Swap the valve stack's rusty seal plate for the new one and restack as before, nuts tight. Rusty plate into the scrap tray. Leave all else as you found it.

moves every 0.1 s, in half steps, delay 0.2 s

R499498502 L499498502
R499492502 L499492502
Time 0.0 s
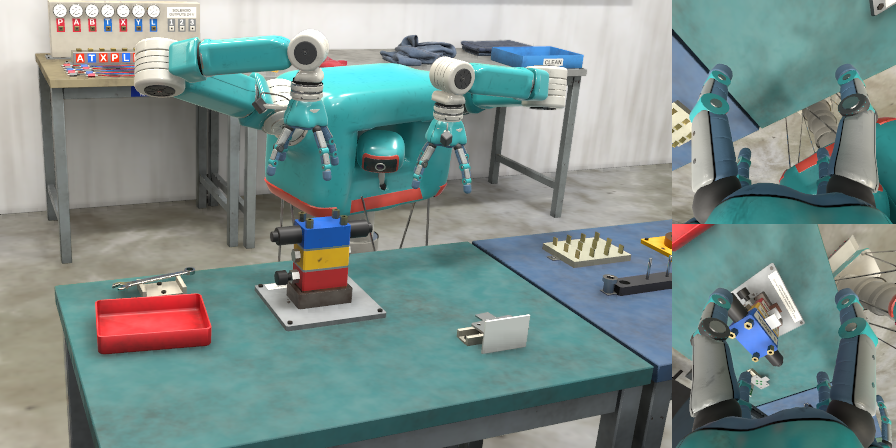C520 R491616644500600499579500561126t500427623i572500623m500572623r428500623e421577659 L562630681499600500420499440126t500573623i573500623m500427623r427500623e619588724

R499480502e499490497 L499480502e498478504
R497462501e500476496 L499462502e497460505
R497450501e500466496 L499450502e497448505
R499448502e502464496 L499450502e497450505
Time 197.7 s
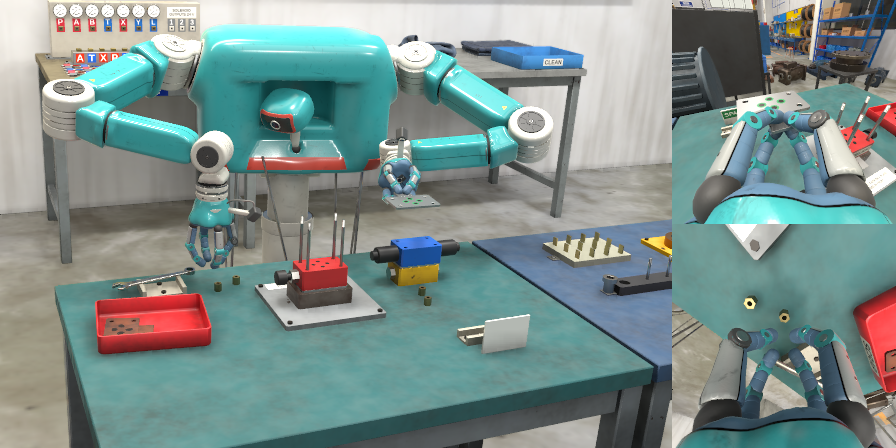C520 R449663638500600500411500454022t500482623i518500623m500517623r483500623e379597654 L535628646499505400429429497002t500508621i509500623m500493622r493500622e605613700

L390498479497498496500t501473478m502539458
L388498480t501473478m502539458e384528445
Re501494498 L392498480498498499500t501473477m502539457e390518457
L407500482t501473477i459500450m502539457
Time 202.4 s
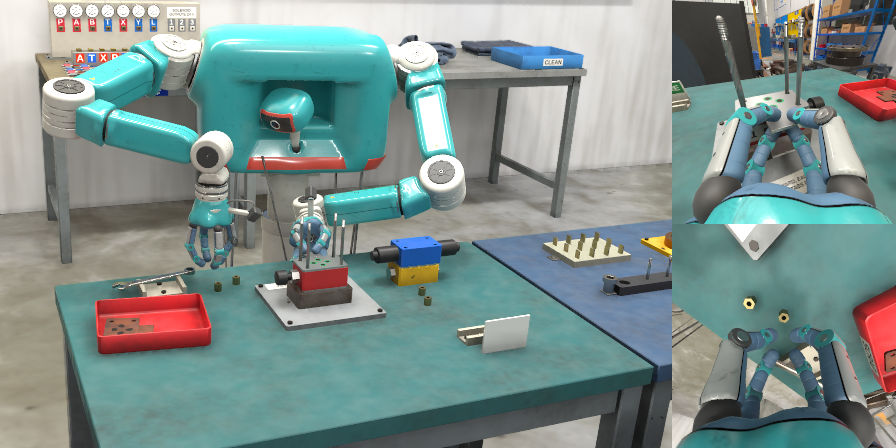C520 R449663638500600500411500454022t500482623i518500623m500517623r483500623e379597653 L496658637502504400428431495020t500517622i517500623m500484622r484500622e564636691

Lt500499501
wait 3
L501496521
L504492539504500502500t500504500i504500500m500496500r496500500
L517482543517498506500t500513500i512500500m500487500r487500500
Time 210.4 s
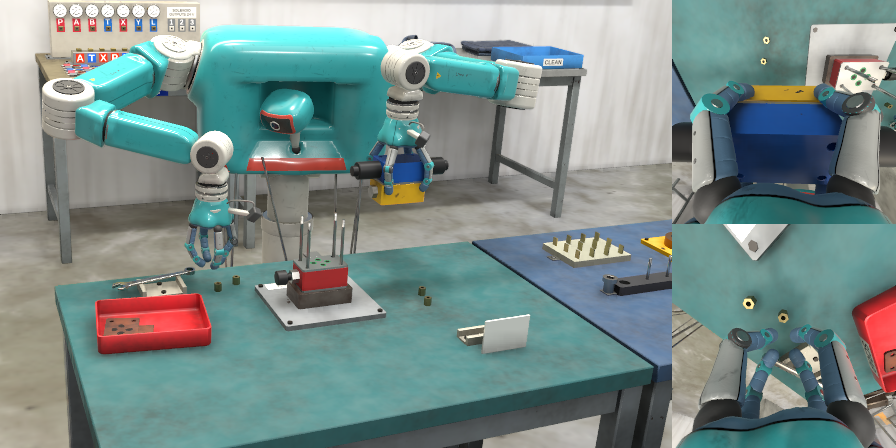C520 R449663638500600500411500454022t500482623i518500623m500517623r483500623e379597653 L534621642500600500461500408076t500549623i549500623m500459623r460500623e592579682

Li447497477m498549474r549497473
L495488502i447497477m498549474r549497473
L480486495i447497477m498549474r549497473
L460486486498500499500i447497477m498549474r549497473e464492478
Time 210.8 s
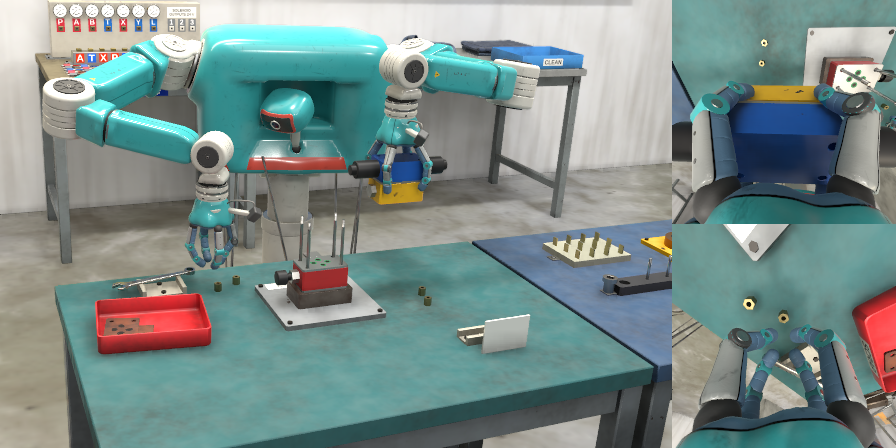C520 R449663638500600500411500454022t500482623i518500623m500517623r483500623e379597653 L534621642500600500461500408076t500549623i549500623m500459623r460500623e592580682

L434488476t500462489i447497477m498549474r549497473e440492467
L416490467i447496477m498549474r549497473e421490465
L407490463i447496477m498549474r549497473e405492462
L405488462499498497500i447496477m498549474r549497473e401490471
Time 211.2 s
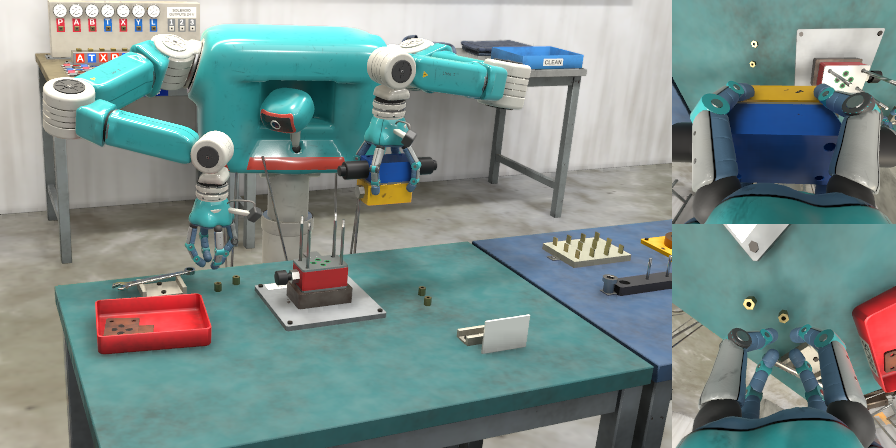C520 R449663638500600500411500454022t500482623i518500623m500517623r483500623e379597653 L524621637500600500461500408076t500549623i549500623m500459623r460500623e580579676

L412488465i447496477m498549474r549497473e406488480
L428490470i447496477m498549474r549497473e416492485
L453498482i447496477m498549474r549496473e446500492
L475506493i447496477m498549474r549496473e472504498
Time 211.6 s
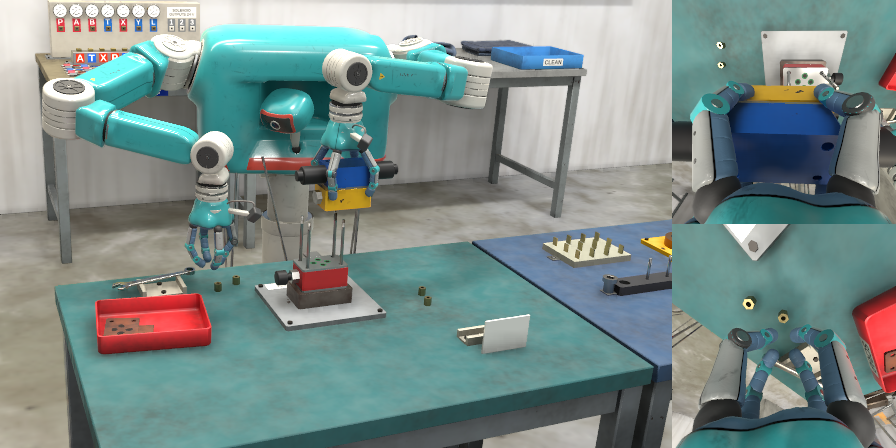C520 R449663638500600500411500454022t500482623i518500623m500517623r483500623e379596653 L505621629501600501461501408076t500549623i549500623m500459623r460500623e560578671

L492512498i447496478m498549474r549496473e492506498
Re497504501 L497506501i447496478m498549474r549496473e500506500
Re499502502 L500504504i448496478m498549474r549496473e504506500
L498502504i448496478m498549474r549496473e502498501
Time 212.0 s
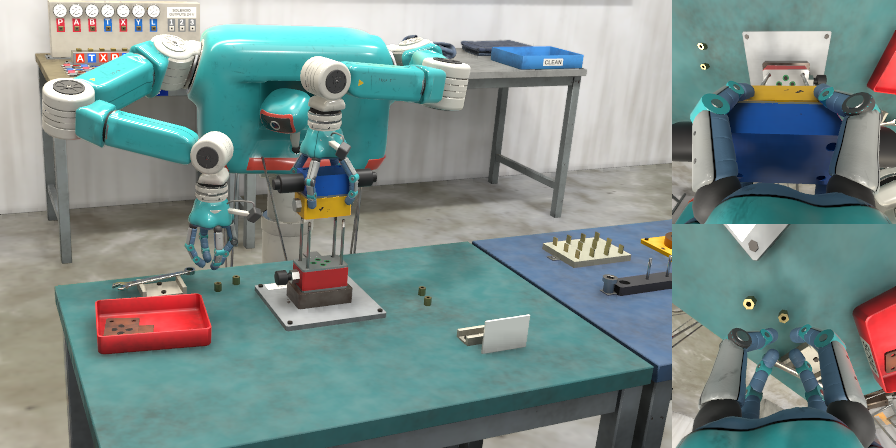C520 R449664638500600500411500454022t500482623i518500623m500517623r483500623e379597653 L500626626501600501461501408076t500549623i549500623m500459623r460500623e556580670

L500504504i448496478m498549474r549496473
L501506503t500463489i448496478m498549474r549496473
Li448496478m498548474r549496473
L500506504i448496478m498548474r549496473
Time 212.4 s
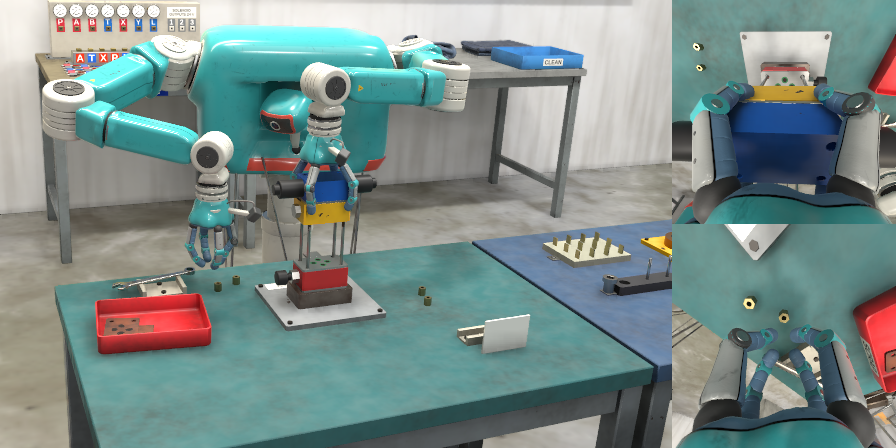C520 R449663638500600500411500454022t500482623i518500623m500517623r483500623e379597653 L499627626500600500462500408076t500549623i549500623m500459622r460500623e556580670

Li448495478m497548474r549496473
Lt500463490i448495478m497548475r549496474
L500504504i448495478m497548475r549496474
L500490504i448495478m497548475r549496474
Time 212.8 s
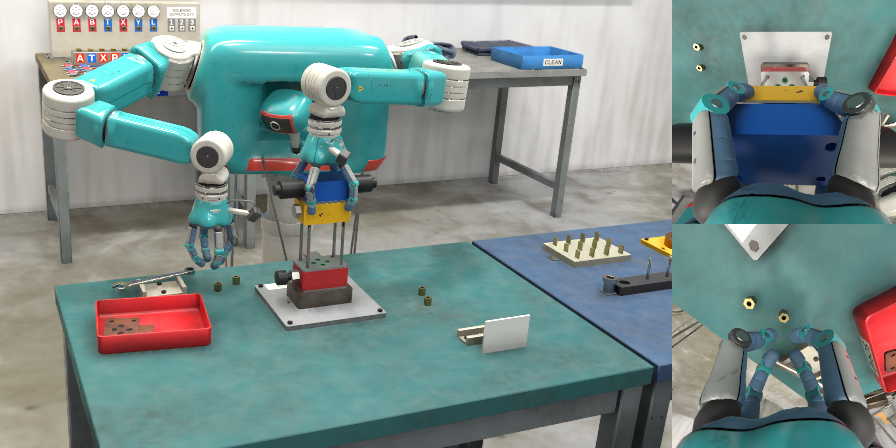C520 R449663638500600500411500454022t500482623i518500623m500517623r483500623e379597653 L500627626500600500462500408076t500549623i549500623m500459622r460500622e556580670

L500480504i448495478m497548474r549496473
L499478502498500499500i448495478m497548474r549496473
L500482500i448495478m497548474r549496473
L499490502i448495478m497548474r549496473
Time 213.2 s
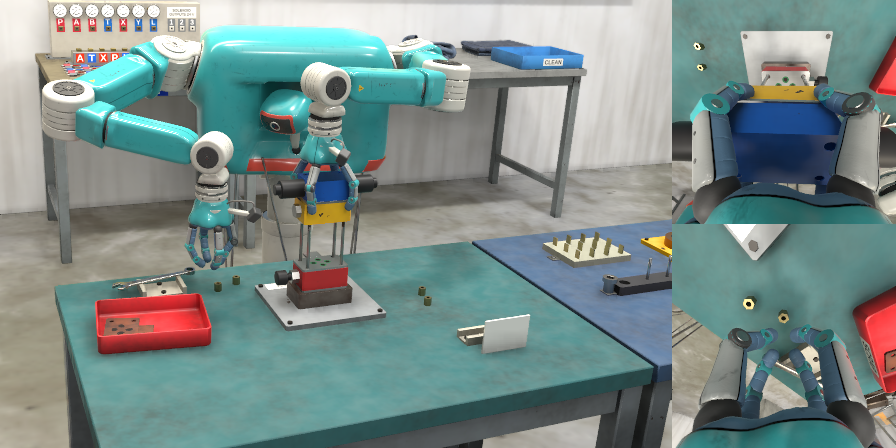C520 R449663638500600500411500454022t500482623i518500623m500517623r483500623e379597653 L500627626500600501462501408076t500549623i549500623m500459622r460500623e556580670

L499498502i448495478m497548474r549495473
L498502504i448495478m497548474r549495473
L500506504i448495478m497548474r549495473
Li448495478m497548474r549495473
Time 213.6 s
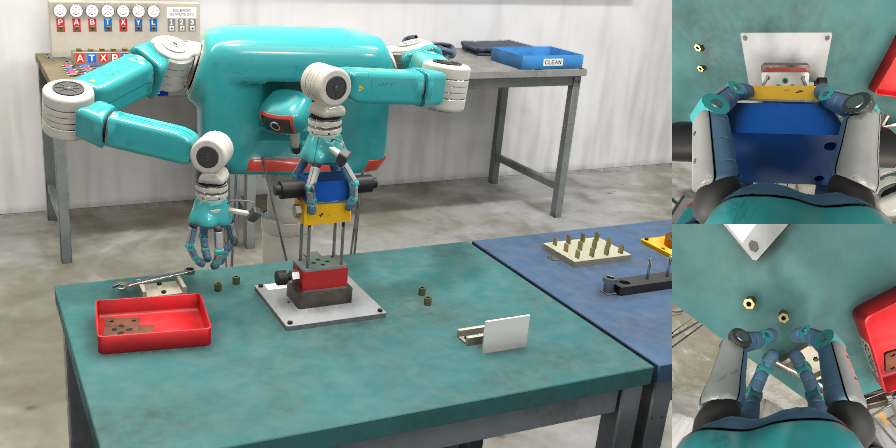C520 R449663638500600500411500454022t500482623i518500623m500517623r483500623e379597653 L500627626500600500462500408076t500549623i549500623m500459622r460500623e556580670

Lt500464490i448495478m497548474r549495473
Li448495478m497548474r549495473
Li449495478m497548474r549495473
Li449495478m497548474r549495473
L501490503i449494479m497548475r549495474
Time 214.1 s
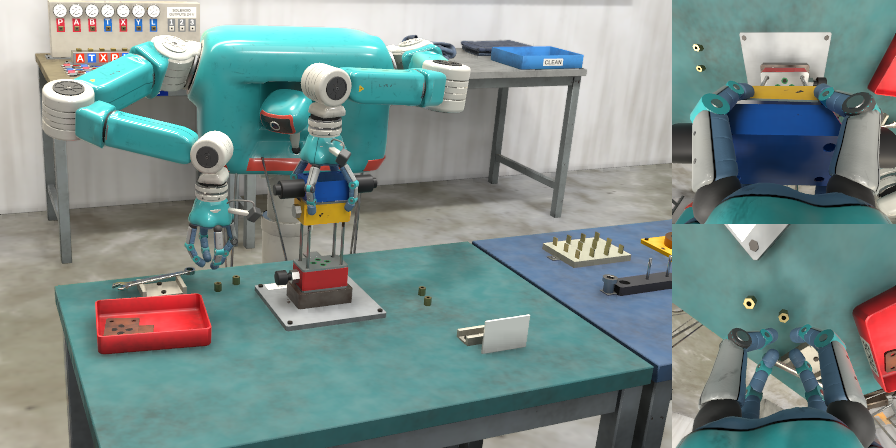C520 R449663638500600500411500454022t500482623i518500623m500517623r483500623e379597653 L500627626500600500462500408076t500549623i549500623m500460622r460500622e556580670

L500478504i449494479m497548475r549495474
L499478506i449494478m497548474r549495473
L497482507i449494478m497548474r549495473
L497492507i449494478m497548474r549495473
L497498505i449494478m497548474r549495473
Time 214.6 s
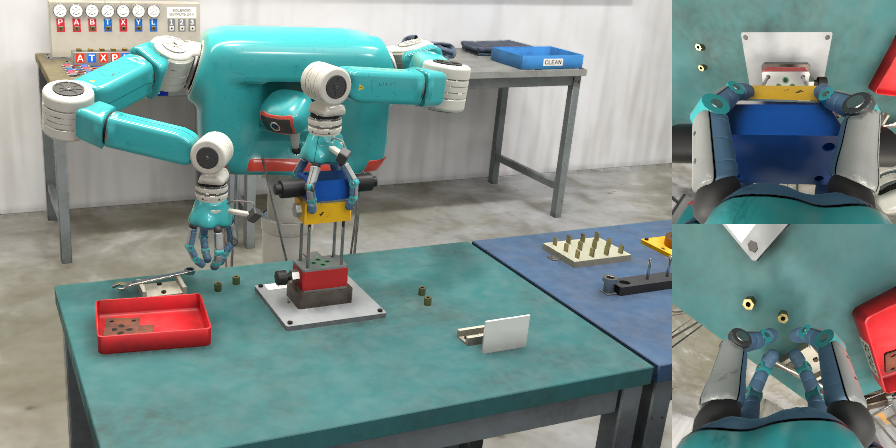C520 R449663638500600500411500454022t500482623i518500623m500517623r483500623e379597653 L500626626500600500462501408076t500549623i549500623m500459622r460500623e556580670

L500502504i449494478m497548474r549495473
L501506503t500464491i449494479m497548475r549495474
Li449494479m497548475r549495474
Li449494479m497548475r549495474
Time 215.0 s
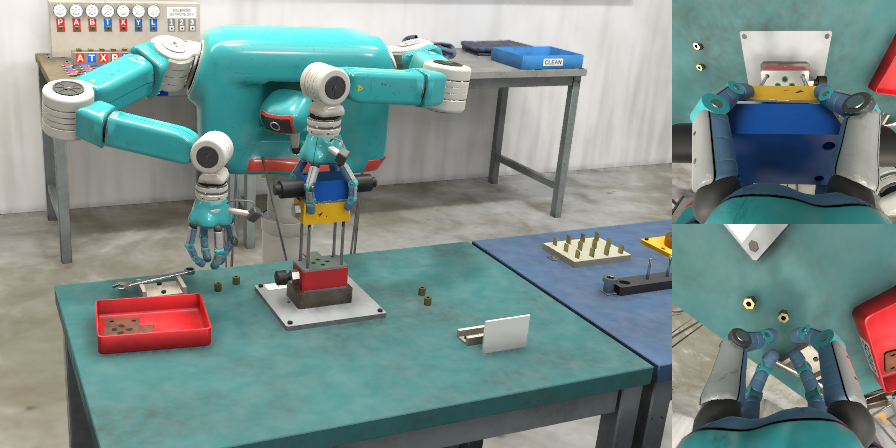C520 R449663638500600500411500454022t500482623i518500623m500517623r483500623e379597653 L499627627500600500462500408076t500549623i549500623m500460622r460500622e557581670

Li449494479m497548475r549494474
Li449494479m497548475r549494474
Li449494479m497548475r549494474
L500490504t500465491i449494479m497548475r549494474
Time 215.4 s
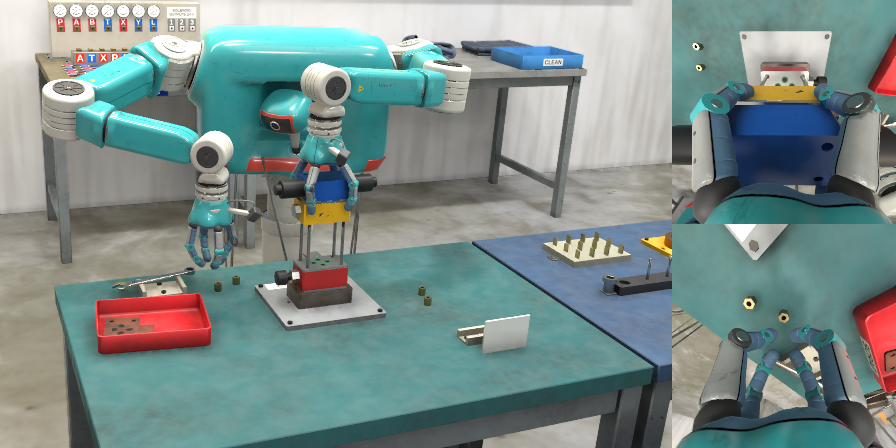C520 R449663638500600500411500454022t500482623i518500623m500517623r483500623e379597653 L499627626500600500462500408076t500549623i549500623m500460622r460500622e556581670

L500478504i449494479m497548475r549494474
L501478503i449493479m496548474r549494473
L501482503i449493479m496548474r549494473
L501492503i449493479m496548474r549494473
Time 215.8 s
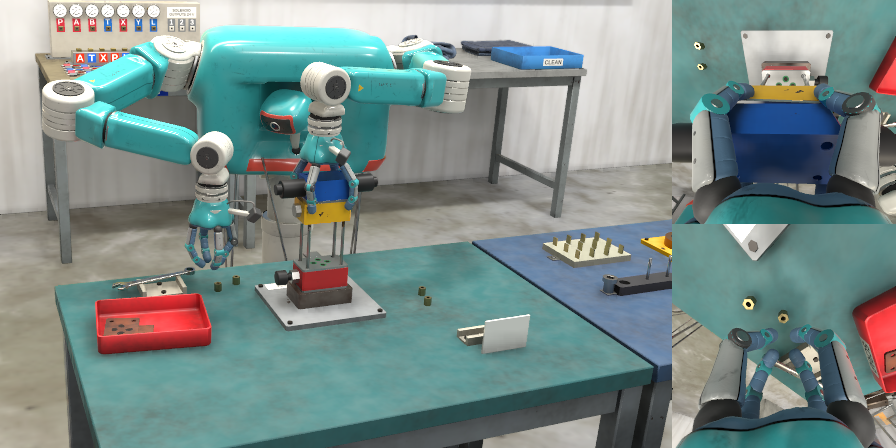C520 R449663638500600500411500454022t500482623i518500623m500517623r483500623e379597653 L500626627500600500462501408076t500549623i549500623m500459622r460500623e557580670

L501500503i449493479m496548474r549494473
L499502502i450493479m496548474r549494473
L500506504i450493479m496548474r549494473
L500506504i450493479m496548474r549494473
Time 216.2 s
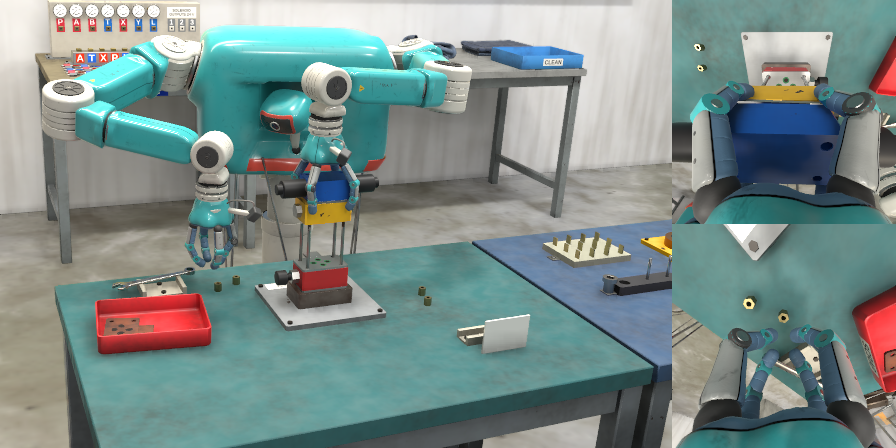C520 R449663638500600500411500454022t500482623i518500623m500517623r483500623e379597653 L500627626500600500462500408076t500549623i549500623m500460622r460500623e557581670

Li450493479m496548474r549494473
Li450493479m496548474r549494473
Li450493479m496548474r549494473
L500486500i450493479m496548474r549494473
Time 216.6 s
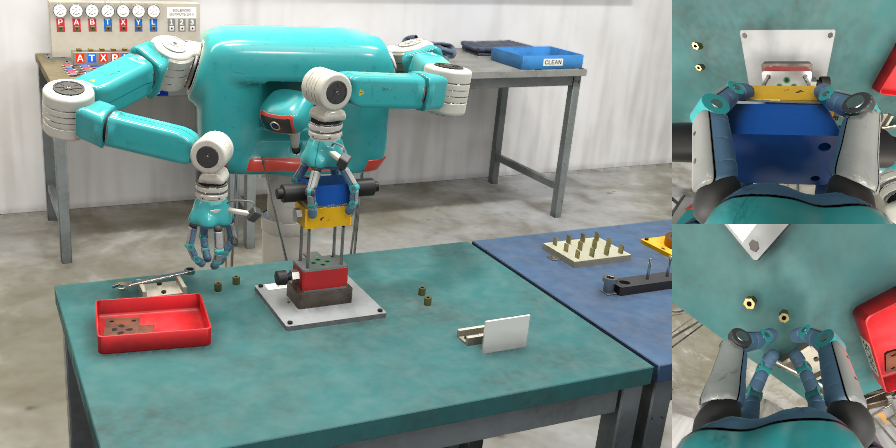C520 R449663638500600500411500454022t500482623i518500623m500517623r483500623e379597653 L500630627500600501461501408076t500549623i549500623m500459622r460500623e557582670

L500500500i450493479m496548474r549494473
L500516500i450493479m496548474r549494473
L500520500i450493479m496548474r549493473
L500516500i450493479m496548474r549493473
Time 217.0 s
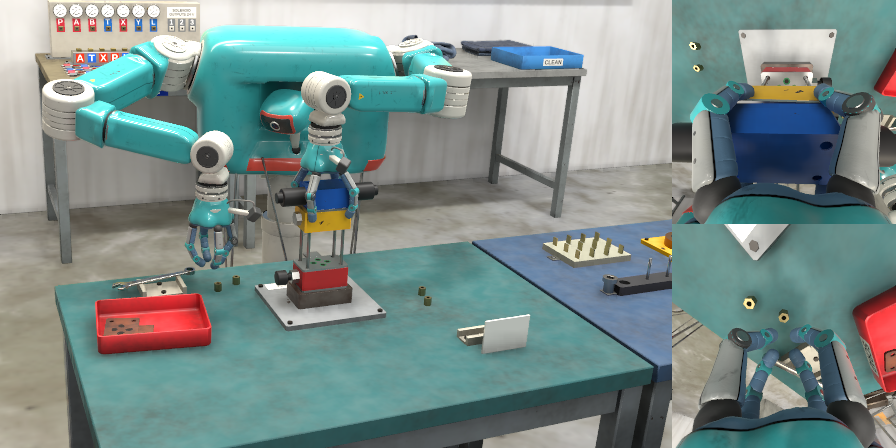C520 R449663638500600500411500454022t500482623i518500623m500517623r483500623e379597653 L500633627500600501461501408076t500549623i549500623m500459622r460500623e557584670

L500510500i450492479m496548474r549493473
L500510500t500466491i450492479m496548474r549493473
L500522500t500466492i450492480m496548475r549493474
L500532500i450492480m496548475r549493474
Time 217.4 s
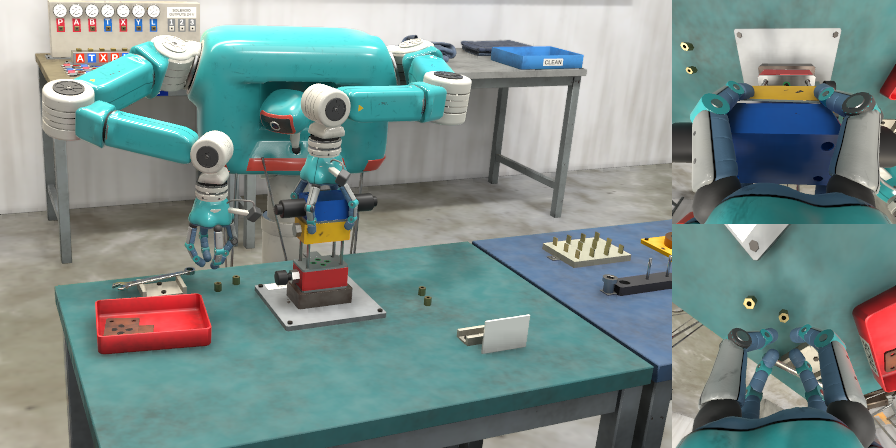C520 R449663638500600500411500454022t500482623i518500623m500517623r483500623e379597653 L500637627500600500461500408076t500549623i549500623m500459622r460500623e557587670

L500542500i450492480m496548475r549493474e496520500
L501554498t500461488i447500477m500548474e496528503
L501564498e496534503
L501570498e496538503
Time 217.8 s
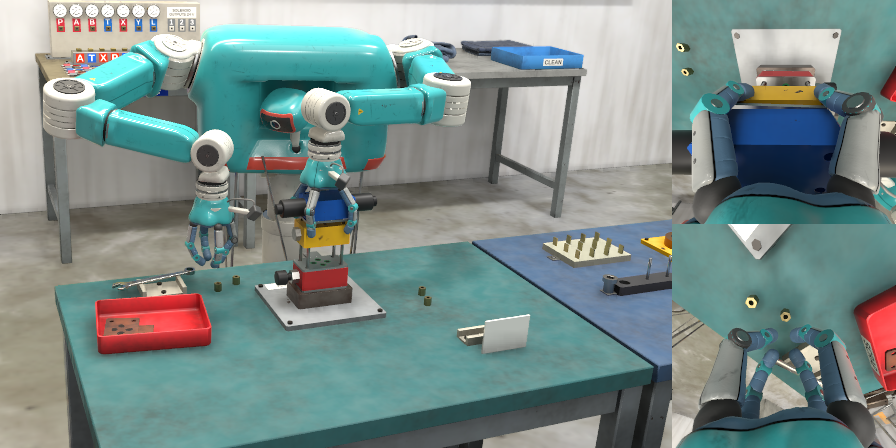C520 R449663639500600500411500454022t500482623i518500623m500517623r483500623e379597653 L500639627500600498462498408076t500549623i549500623m500459622r460500623e557587670

L500494491500500500500
hold
L499498493
hold
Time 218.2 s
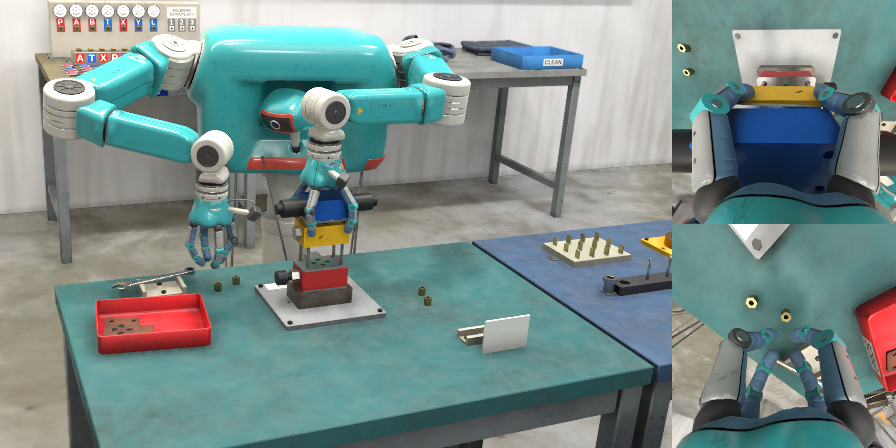C520 R449663638500600500411500454022t500482623i518500623m500517623r483500623e379597653 L500638627500600500461500408076t500548622i548500623m500459622r459500623e557587670

hold
R509518495
R518536495
R518542495
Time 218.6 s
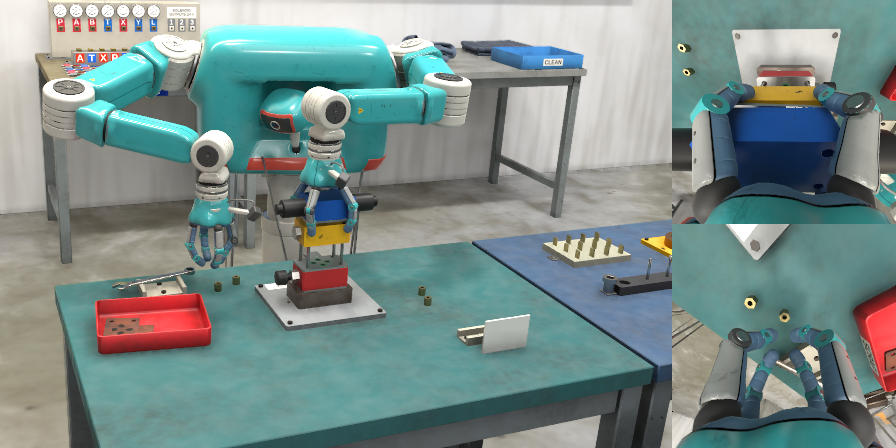C520 R450664638500600500411500454022t500482623i518500623m500517623r483500623e380598653 L500638627500600499461499408076t500549622i548500623m500459622r459500623e557587670

R512536494
R505534498
R502530501t500504500i495500500m500496500r504500500
R498518499t500505500m500495500
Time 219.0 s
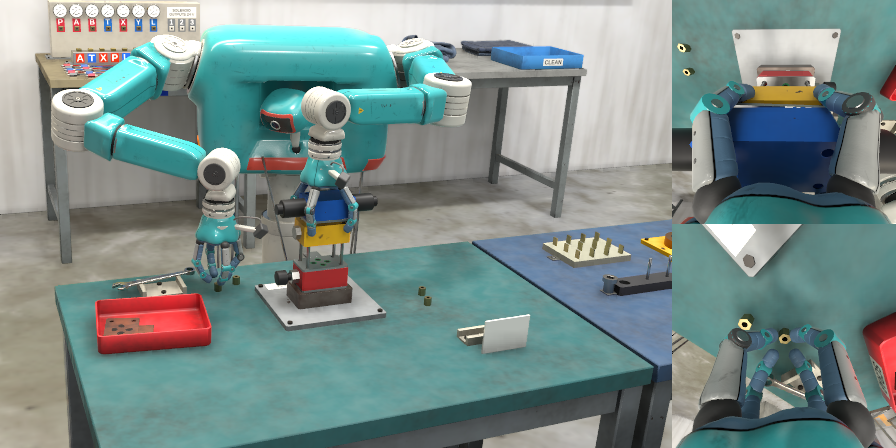C520 R453673637500600500411500454022t500482623i518500623m500517623r483500623e383603653 L500638627500600499461499408076t500549622i548500623m500459622r459500623e557587670

Rt500505500i494500500m500495500r505500500
R500500500t500505500i494500500m500495500r505500500
Rt500505500i494500500m500495500r505500500
Rt500505500i499500499m500494500r501500500
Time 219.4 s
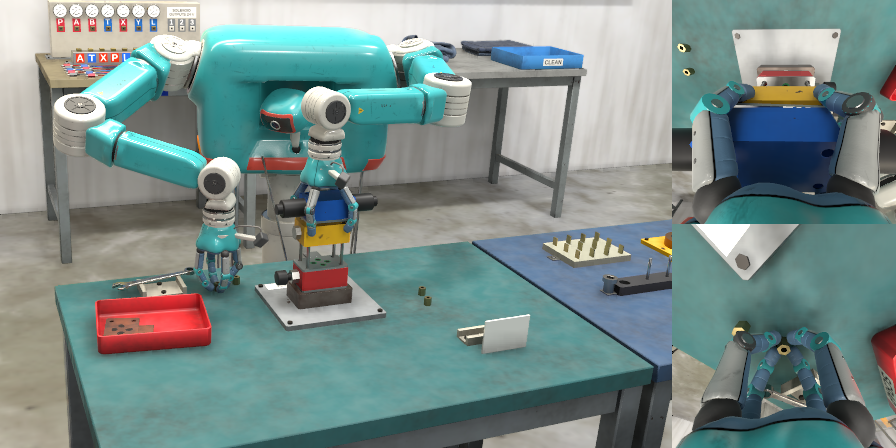C520 R453675637500600500411500454012t500487623i513500624m500513623r486500623e384605653 L500638627500600499461499408076t500549622i548500623m500459622r459500623e557587670

Rt500503498i493500496m500495497r506500497
Rt500508495i486500492m500487492r513500493
R498498499t500512492i479500488m500481487r520500488
R498494499t500513491i479500487m500480487r520500487
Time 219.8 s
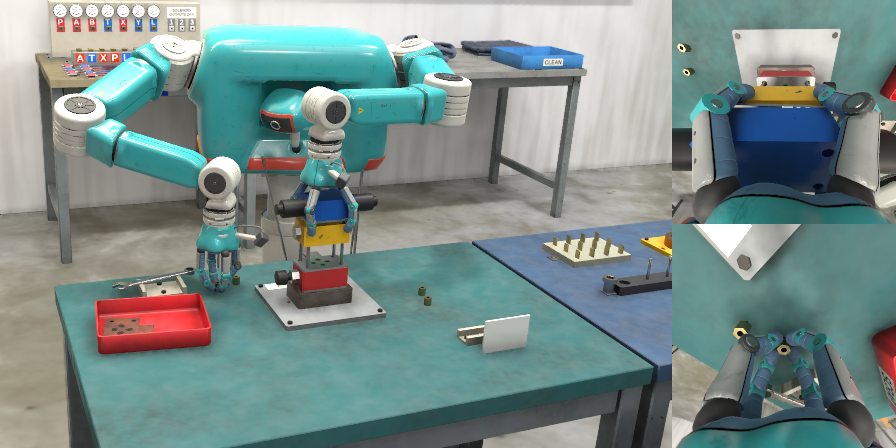C520 R453675637500600500411500454009t500489623i512500623m500511624r488500623e384605653 L500638627500600499461499408076t500549622i548500623m500459622r459500623e557587670

R500488500500496500500t500512492m500481488r520500488
R501484498500486500500i480500488r519500488
R499470497500452500500t500512493
R500454496500416500500
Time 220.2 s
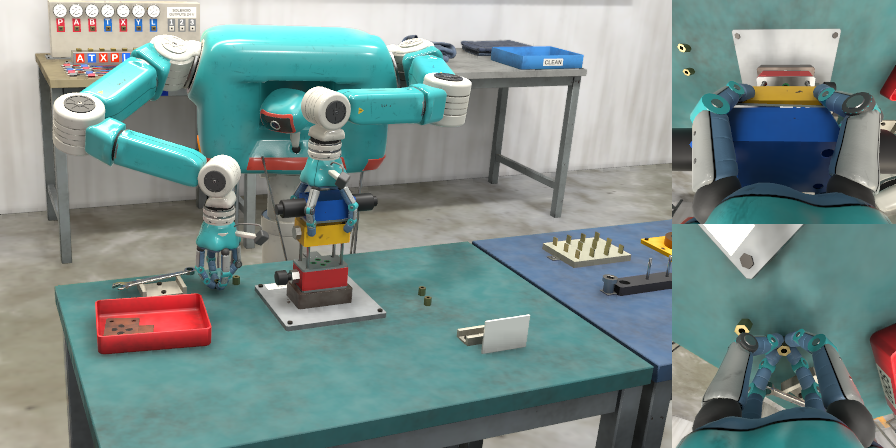C520 R453674637500600500414500450007t500490622i511500623m500510623r488500623e383604653 L500638627500600499461499408076t500549622i548500623m500459622r459500623e557587670

R503430493502398501500
R506410487502394501500
R508398479503392499500
R507394475503392499500
